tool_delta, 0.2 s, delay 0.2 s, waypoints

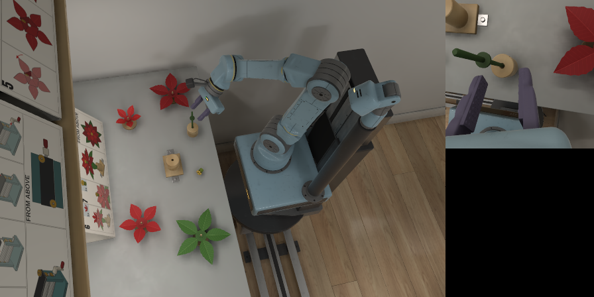R -1 1233 749, -58 75 -32, -48 1 88, 40. Camera 1337, 7 90 43, 100 -8 0

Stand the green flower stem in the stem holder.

R500483514500500500478
